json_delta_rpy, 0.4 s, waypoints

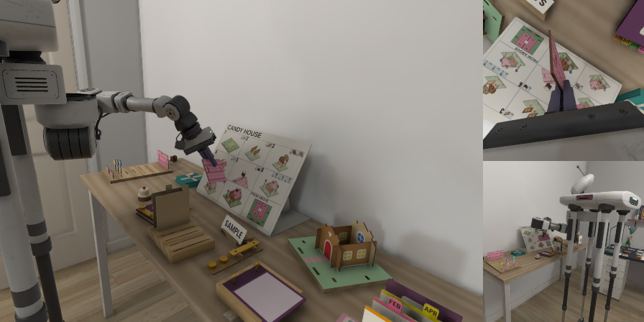R 651 37 1001, 51 -12 -85, -63 63 -46, 3. Base. Camera 239 -830 1301, 50 82 -29, 86 -51 4

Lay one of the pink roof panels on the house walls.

{"arm": {"position": {"x": 39.1, "y": -148.9, "z": 11.5}, "rotation": {"roll": -8.7, "pitch": -10.1, "yaw": -20.0}, "grip": 0.00}}
